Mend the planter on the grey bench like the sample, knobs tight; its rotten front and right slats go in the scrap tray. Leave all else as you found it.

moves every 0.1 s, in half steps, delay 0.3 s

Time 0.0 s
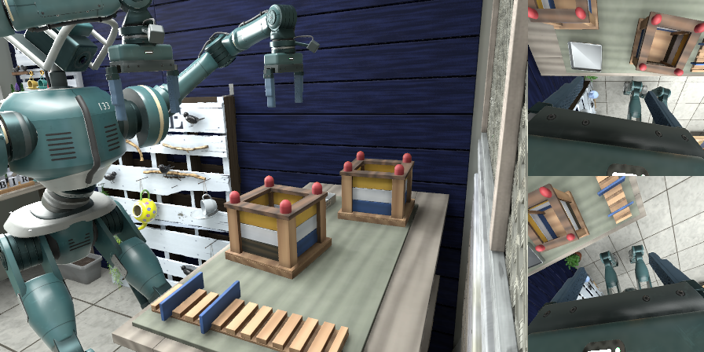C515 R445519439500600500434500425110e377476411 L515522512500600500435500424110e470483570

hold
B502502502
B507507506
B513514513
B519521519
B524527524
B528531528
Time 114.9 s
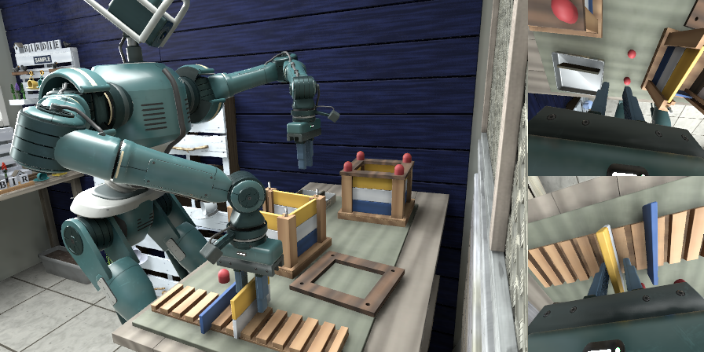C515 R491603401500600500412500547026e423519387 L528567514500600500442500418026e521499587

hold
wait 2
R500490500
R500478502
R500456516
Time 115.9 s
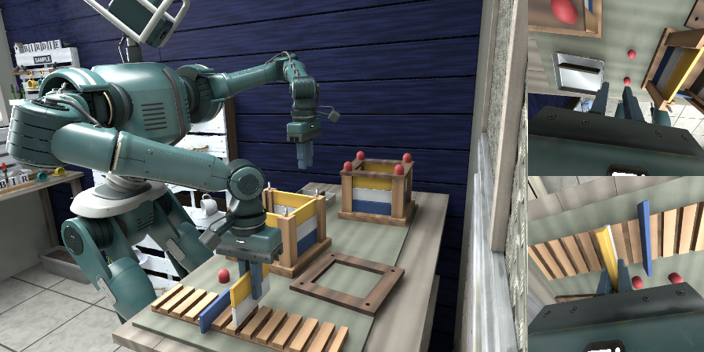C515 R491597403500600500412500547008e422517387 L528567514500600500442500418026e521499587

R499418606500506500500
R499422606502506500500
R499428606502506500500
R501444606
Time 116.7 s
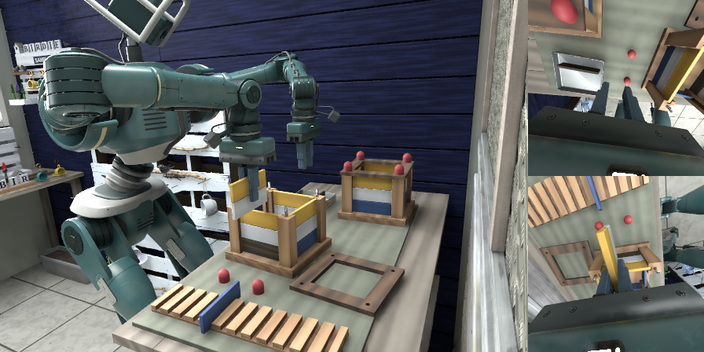C515 R491565445500600500415500553008e434501394 L528567514500600500442500418026e521499587

R501500600502504500500
R502500580
R500500556500504498500
R500500530
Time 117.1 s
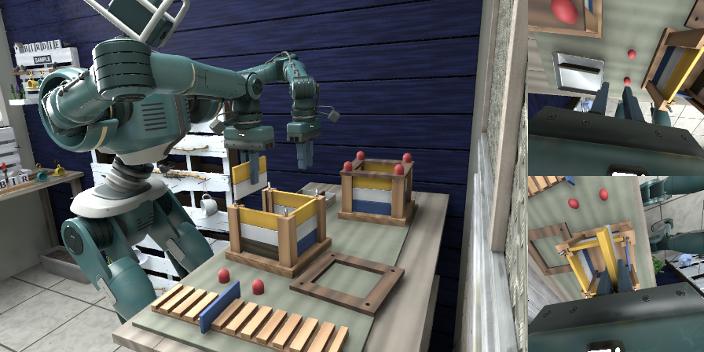C515 R491563468500600500418500557008e448497405 L528567514500600500442500418026e521499587

hold
R502500502
hold
R500500500
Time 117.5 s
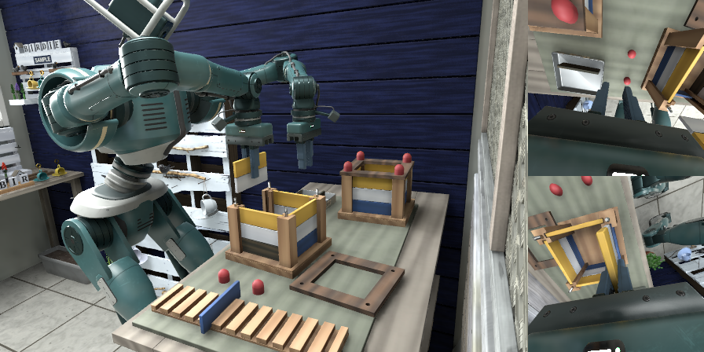C515 R491564478500600500419501559008e455496413 L528567514500600500442500418026e521499587

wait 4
R500508500
R500516500
R500528500
R500534500
R500530500
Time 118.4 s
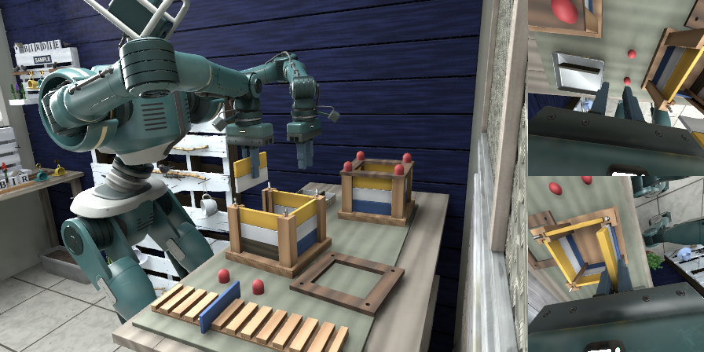C515 R491564478501600500419501559008e456496413 L528567514500600500442500418026e521499587

R500522500
R500512500
R500506500
hold
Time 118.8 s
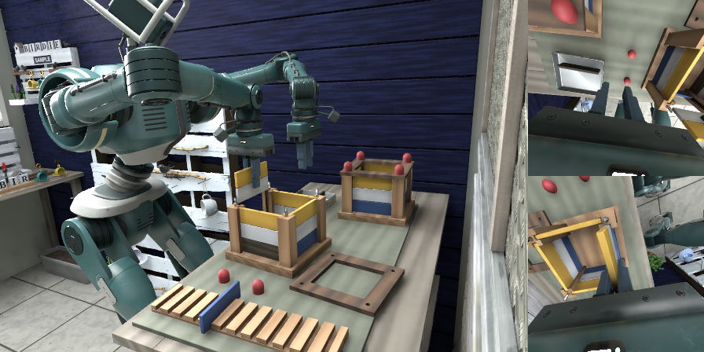C515 R491571478500600500419500558008e457500414 L528567514500600500442500418026e521499587

hold
hold
R500510500
R500524500
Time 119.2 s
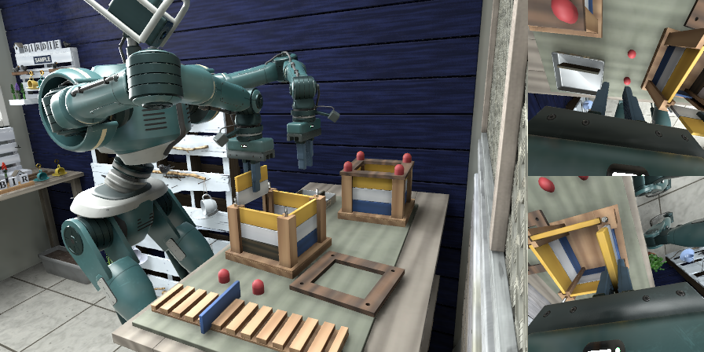C515 R491572478500600500419501558008e457501414 L528567514500600500442500418026e521499587

R500542500
R500554500
R500560500
R500556500
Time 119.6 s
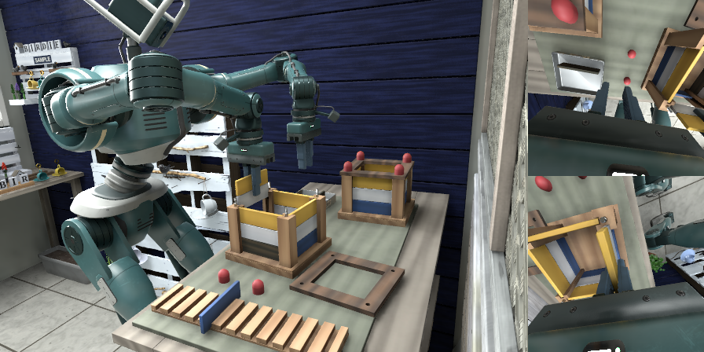C515 R491576478500600500419501558008e457502414 L528567514500600500442500418026e521499587

R500542500
R500526500502500500500
R500512500
hold
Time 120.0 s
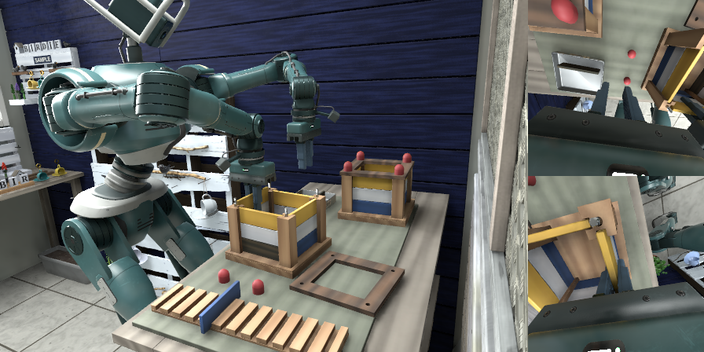C515 R491588478500600500419500558008e459509415 L528567514500600500442500418026e521499587

hold
R500504500500500500518
hold
hold
hold
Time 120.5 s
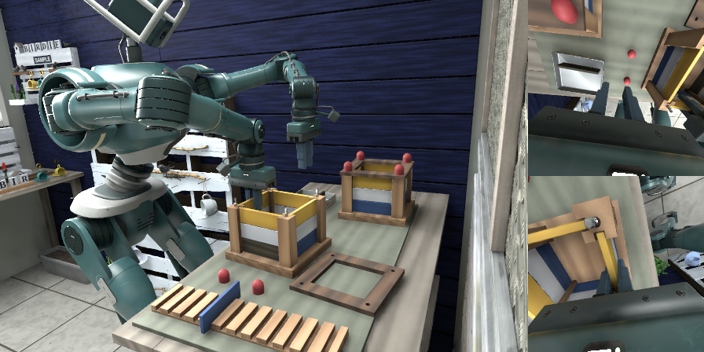C515 R491590478500600500419500558008e459511415 L528567514500600500442500418026e521499587

R500492500
R500480500e498482500
R500458500
R500434500
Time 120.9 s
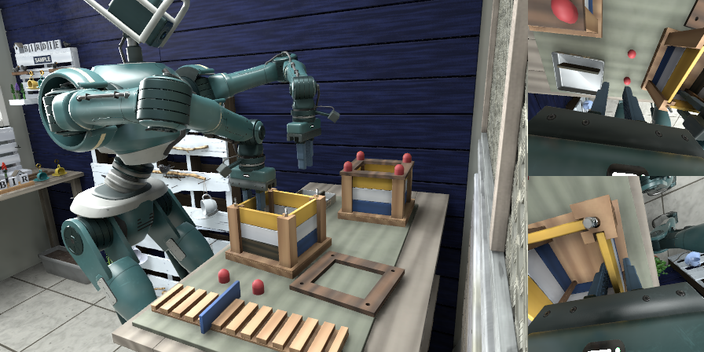C515 R491591478500600500419500558026e459511415 L528567514500600500442500418026e521499587

R500424494500492500500
R502428486500476500500
R504444474500452500500
R506468460500426500500
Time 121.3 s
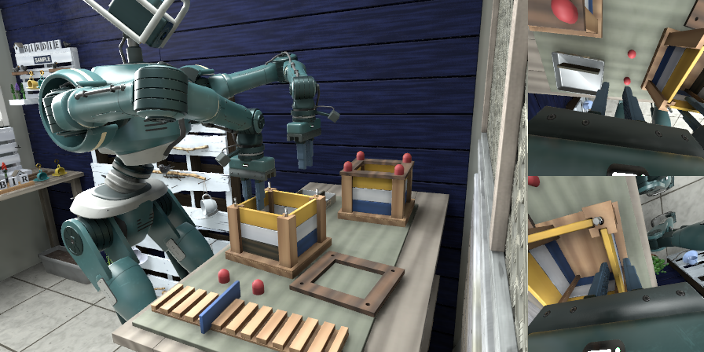C515 R491582478500600500419500558026e458506414 L528567514500600500442500418026e521499587

R506488448498406500500
R508498442498396500500e472506468
R508502440498392502500e472506470
R508504440500390502500e470510470
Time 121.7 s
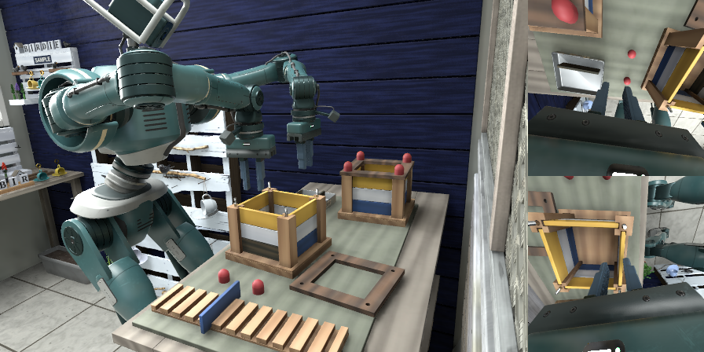C515 R492570473500600501404500528026e454501409 L528567514500600500442500418026e521499587

R506510446500400500500
R504516456500418500500
R504516470498444500500
R502512486498472500500
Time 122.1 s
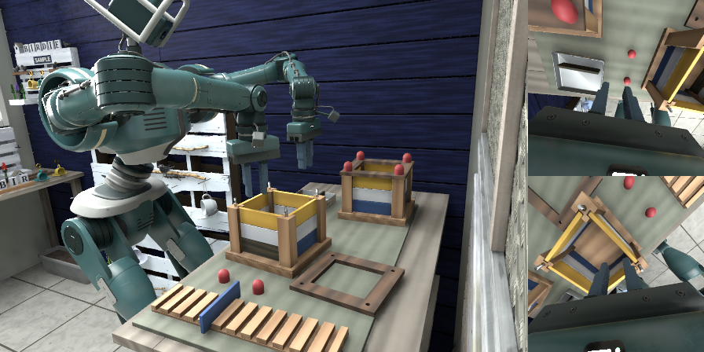C515 R494570460500600500413500452026e447503403 L528567514500600500442500418026e521499587

R500506496
R500502500500498500500
hold
hold
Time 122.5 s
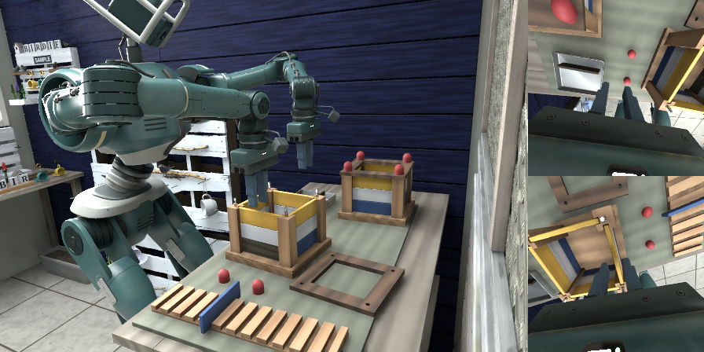C515 R495573453500600500441500419026e444506399 L528567514500600500442500418026e521499587

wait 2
R502510500
R502524500
R502542500500502500500
R500556502
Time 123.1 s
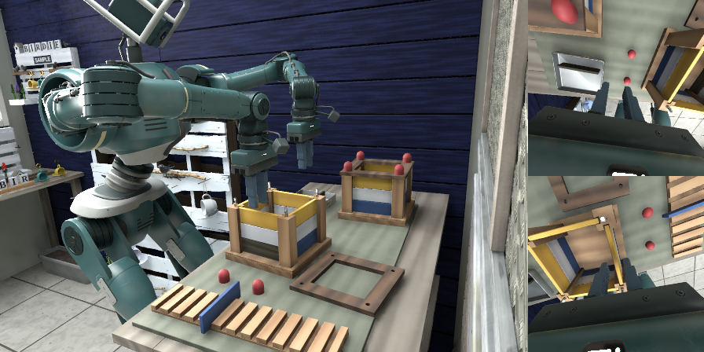C515 R495573453500600500442500419026e444506399 L528567514500600500442500418026e521499587

R500558502
R500552500
R500536498
R500522500
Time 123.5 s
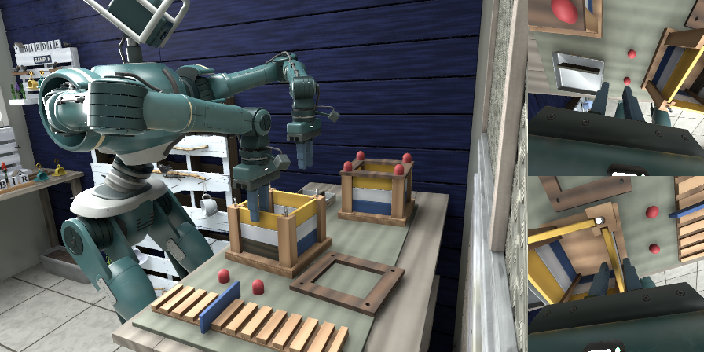C515 R495583454500600500441500419026e445510400 L528567514500600500442500418026e521499587

hold
R500502500
hold
R500500500500500500474
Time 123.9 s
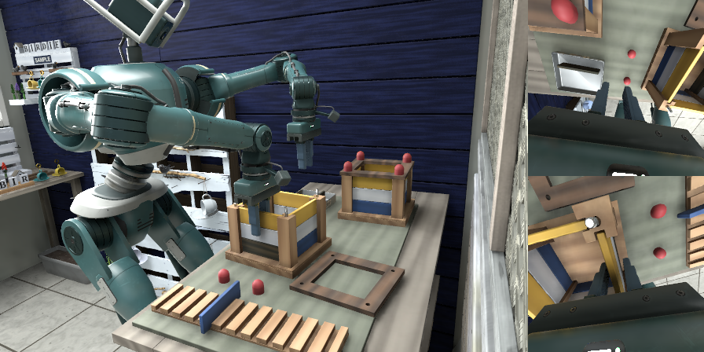C515 R495590454500600500441500419026e446515400 L528567514500600500442500418026e521499587

hold
hold
hold
hold
hold
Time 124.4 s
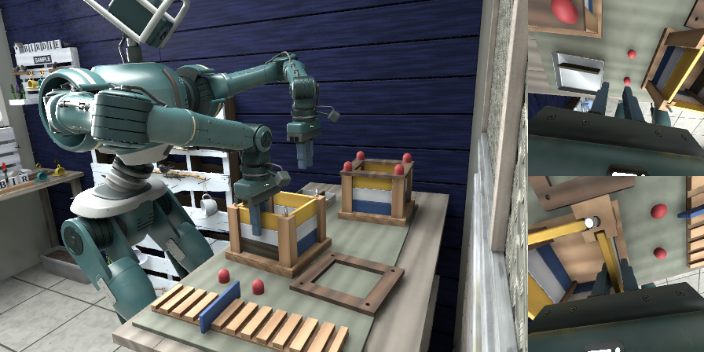C515 R495590453500600500441500419014e446515400 L528567514500600500442500418026e521499587

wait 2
R500490500
R500478500
R500458500
R500440500
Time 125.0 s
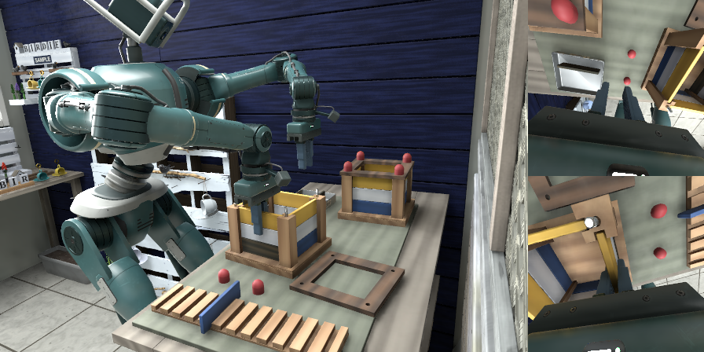C515 R495590453500600500441500419008e446515400 L528567514500600500442500418026e521499587

R500426500e492454498 L498500496
R498422500 L492500486
R498424496500502500500 L482500468
R494430492500508500500 L470500448
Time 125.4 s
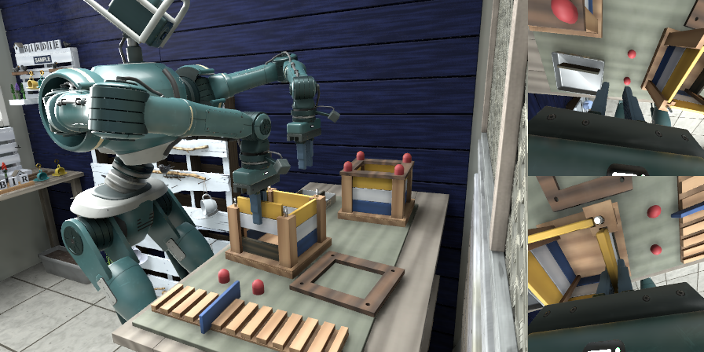C515 R495582453500600500441500419008e445511400 L528567514500600500442500418026e521499587

R482452478500524500500 L460500428
R468484460500544500500 L454500414e514484408
R452526440500564500500 L450500410
R442560426500578500500 L450500410500502500500
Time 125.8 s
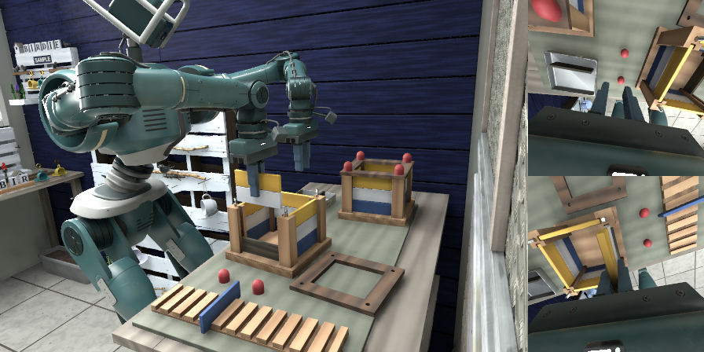C515 R494565453500600500439500421008e442502399 L525567508500600501442500418026e523499581

R436580422502584500500 L450502410
R436584420502586500500 L450500408e490494402
R434586418500586500500 L448500410498500500500
R436584420500584500500 L450500410
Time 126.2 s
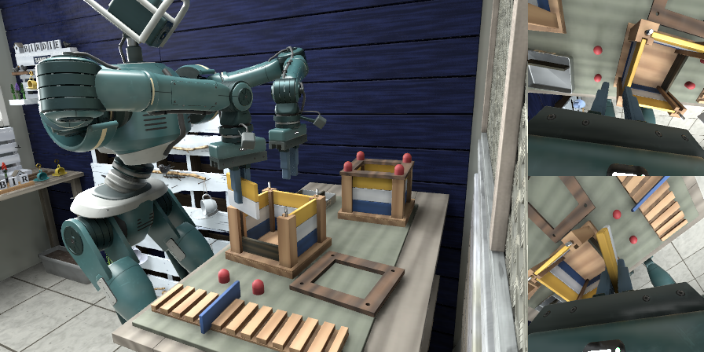C515 R487567443500600500415500448008e430503391 L516567491500600501442501418026e526496560

R444574432500574500500 L452508414
R456560446500560500500e446520492 L454514418498502500500
R472538466498538502500 L464518434
R488518482500520500500 L476520454
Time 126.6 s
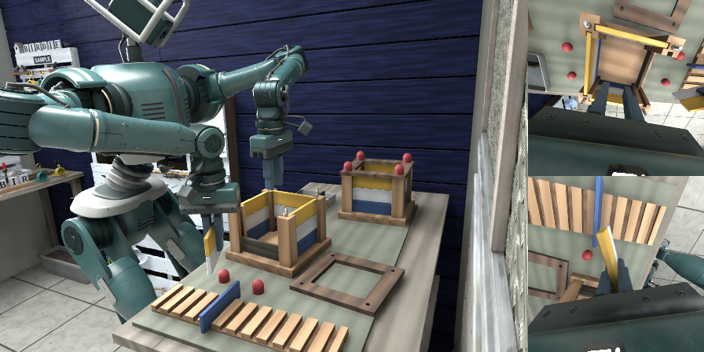C515 R471588424500600501401500516008e410512383 L504567469500600501442500419026e522496539

L488514478
L496506492
R500498502
hold
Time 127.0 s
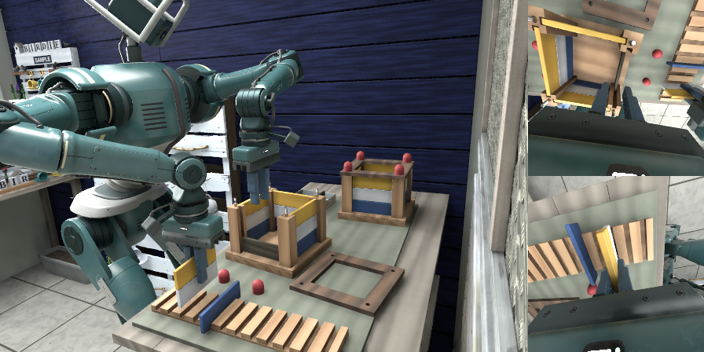C515 R464597415500600500411500546008e402516382 L496571455500600500441500419026e517500524

hold
hold
hold
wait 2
R500508500 L500510502500498500500
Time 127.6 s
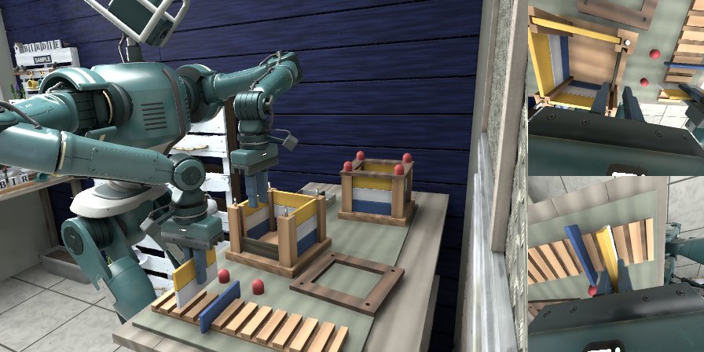C515 R464597415500600500412500547008e402516382 L495572454500600500441500419026e517501523

R500518498 L500524502e498506494
R500526498 L500542500500498500500
R500528500 L500554500
R500522500 L500564500
R500512500 L500564500
L498562500
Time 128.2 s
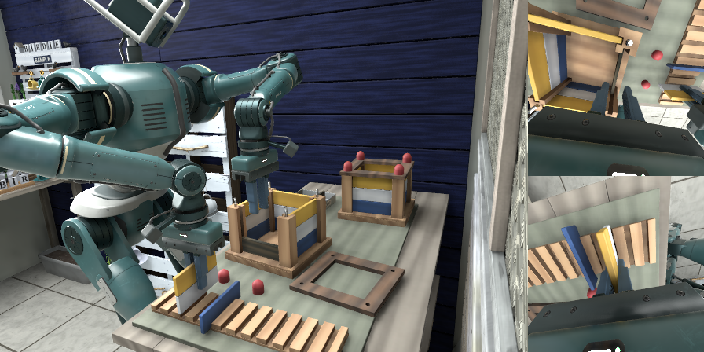C515 R464600415500600501412500547008e402517382 L495577454500600500442500419026e517502523

R500502500 L500558500e496528490
R500502500500500500500 L500546500
L500532500
L500516500
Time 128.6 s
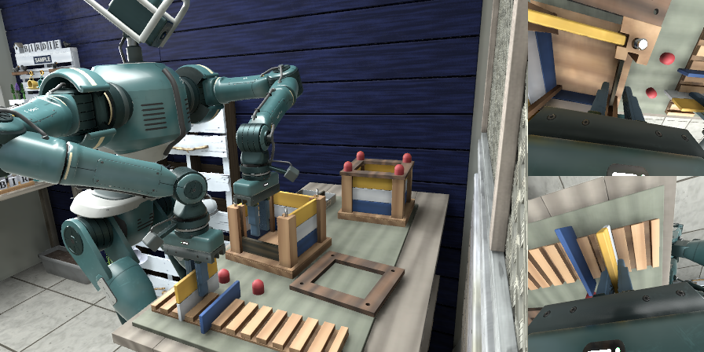C515 R464603415500600500412500547008e403518383 L495589454500600500442500418026e517511521

L500506500
hold
L500500500500500500474
hold
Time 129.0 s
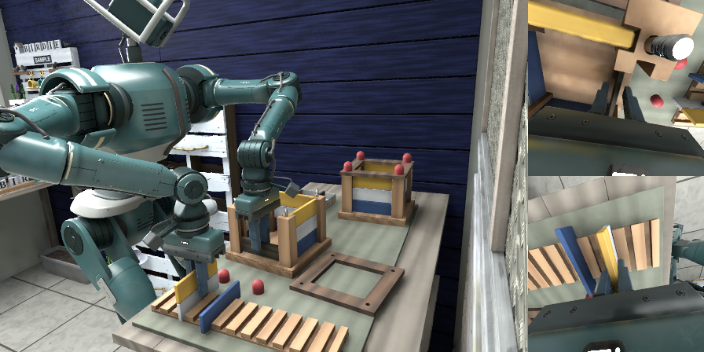C515 R464603415500600500412500547008e404518383 L495598454500600500442500418026e516514520

L500500500
hold
hold
hold
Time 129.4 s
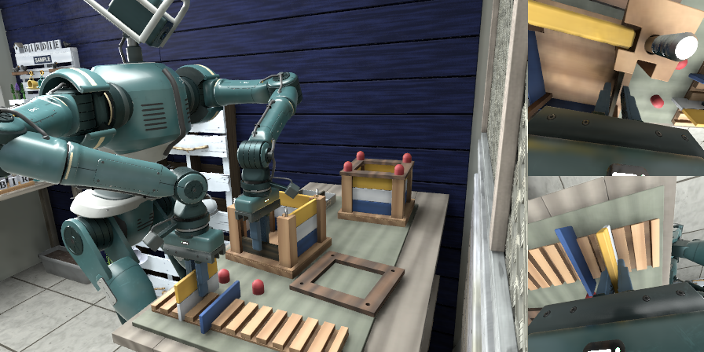C515 R464603415500600500412500547008e404518383 L495598454500600500442500418014e516514520

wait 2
R500502500500500500518 L500490500
L500478500
R500494500 L500458500
R500484500 L500442500
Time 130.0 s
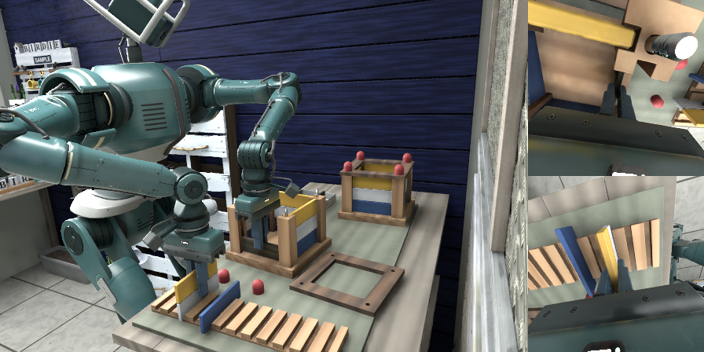C515 R464603415500600500412500547008e404518383 L495598454500600500442500418007e516514520

R500464500 L502428500e502454510
R500448500 L500422500
R500438500 L500420500
R504438498 L500422500
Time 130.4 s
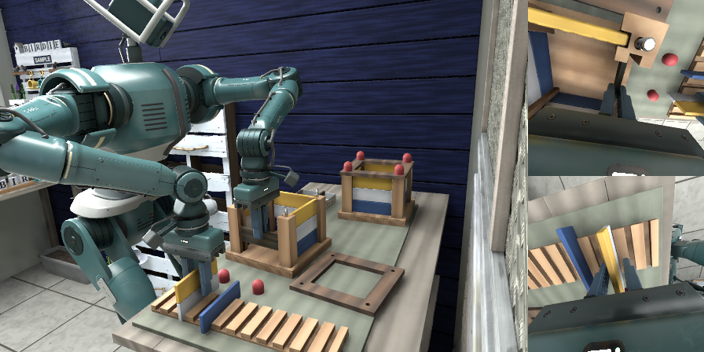C515 R464603415500600500412500547026e403518382 L495592454500600500442500418007e517510521

R516454488 L502424500502500500500
R530478476 L502426506502502500500
R544510464e530496502 L508438522500508500500e504464526
R550532460e540504504 L516454540500518500500e514470546
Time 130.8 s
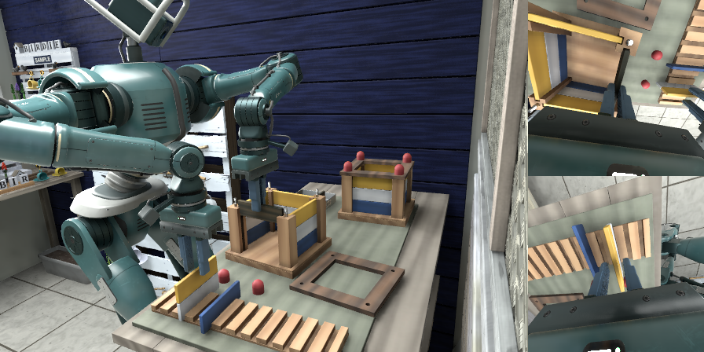C515 R464590415500600500412500547026e400514382 L495573454500600500442500418007e517501523

R540538468e534510504 L524474564500530500500e524484566
R522536480 L530488584502540502500e530496582
R510522492 L532496594502544502500e530502594
L534498598502544500500e524506598
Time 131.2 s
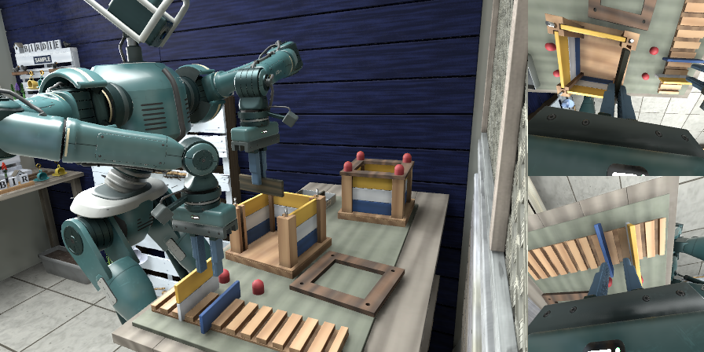C515 R473590408500600500412500547026e406513383 L497559459500600500437500423007e518493529

R500502500 L534500598502544500500e517508602
R500500500 L534500598502544500500e509508602
L534500598502544500500
L534502596500544500500
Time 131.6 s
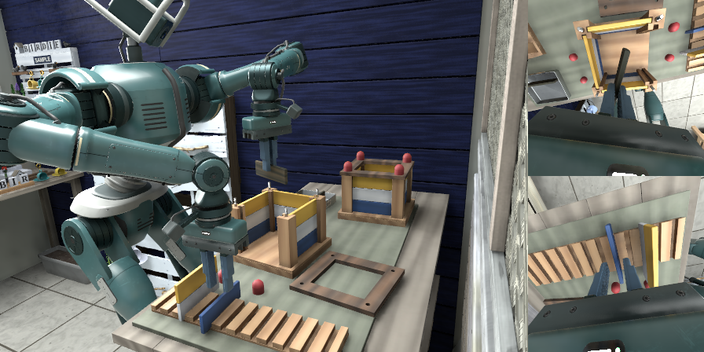C515 R476595405500600500412500547026e409515383 L503558475500600500418500443007e524493549

L534512596500546500500
L534524598502546500500
L534544598502546500500
L534564596502546500500e468538596
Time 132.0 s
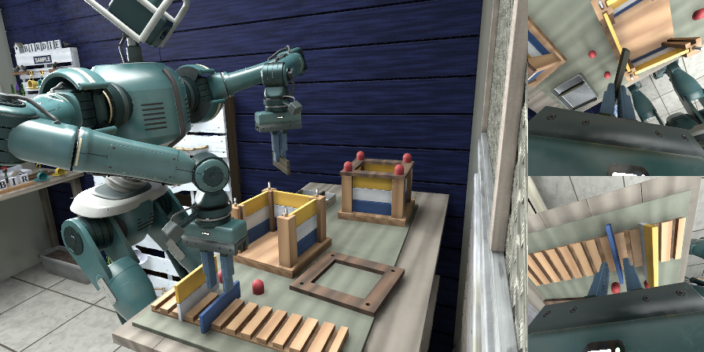C515 R476595405500600500412500547026e409515383 L511558499500600500403500476007e525496572

L534578596502546500500e462540590
L534584596500544500500e454542586
L534586596500544500500
L532582592500544500500
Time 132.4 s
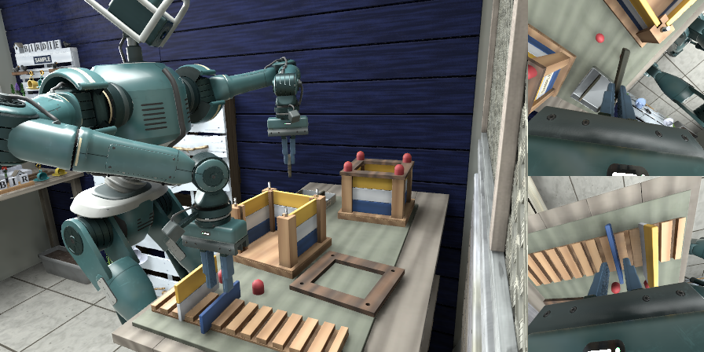C515 R476595405500600500412500547026e409515383 L518567520500600500401500510007e519504595

L526566576502536500500
L520550556502526500500
L512528532500516500500
L504512514500508500500
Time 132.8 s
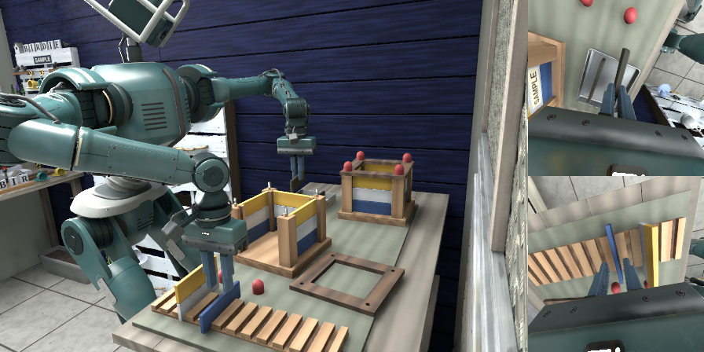C515 R476595405500600500412500547026e409515383 L525585541500600500409500542007e509513612

hold
hold
hold
hold
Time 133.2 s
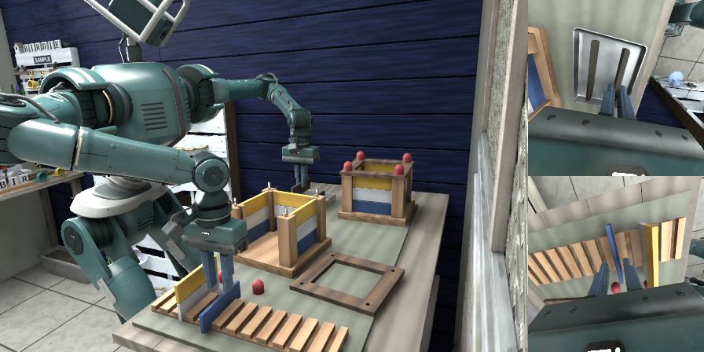C515 R476595405500600500412500547026e409515383 L528593549500600500415500553007e504515616

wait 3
R500512500 L502500502
R500524500 L504504504
R500534500 L502518504
R500538500500502500500 L500532502
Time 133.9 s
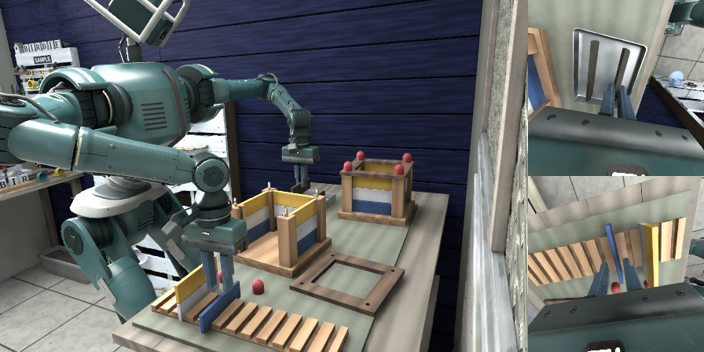C515 R476595405500600500412500547026e409515383 L528592549500600500416500554007e504515616

R500528500 L500542500
R500514498500500500474 L500542500
L498530500
L500514500
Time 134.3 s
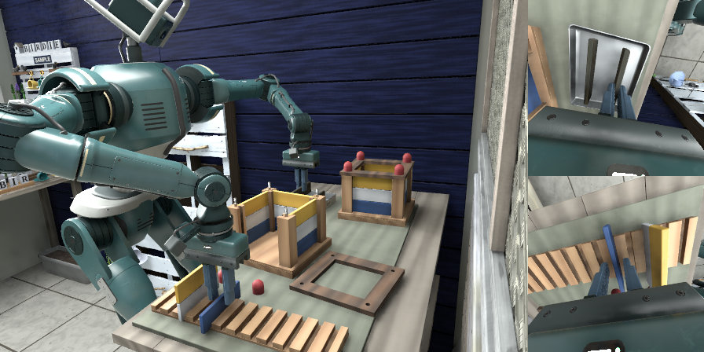C515 R476603406500600500412500547026e411517383 L528597550500600500416500554007e505516616

hold
hold
hold
R500488500 L500502500500500498512
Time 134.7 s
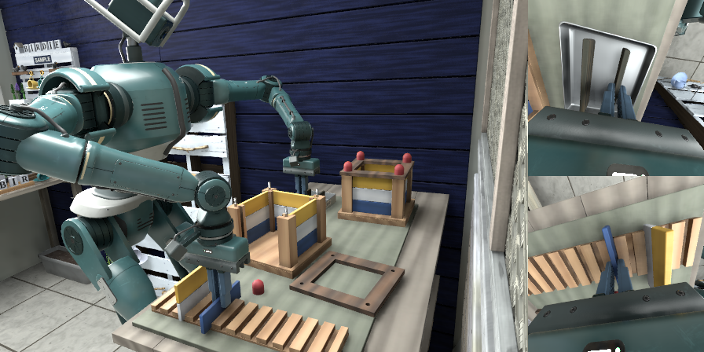C515 R476603405500600500412500547007e411518384 L528602550500600500416500554007e506517614

R500476504500498500500
R506456516500488500500 L500494500
R512438530500472500500 L500482500500498500524
R522424556500450500500 L500464498
R530420580500432500500 L498452490
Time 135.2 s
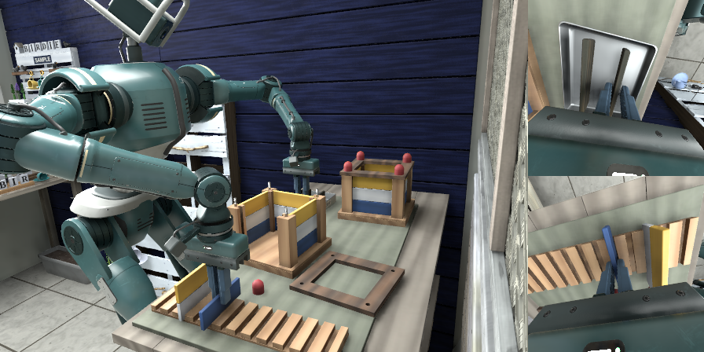C515 R476602405500600500412500547007e410517383 L528603550500600500416500554017e506517615

R536418594500422502500e566460520 L490456470500496500500
R538420596500416502500e572456526 L480468448500490500500e528482466
R540422598500414500500 L472484426500486500500e548486444
R538428598500416500500 L466498410500484500500e558494422
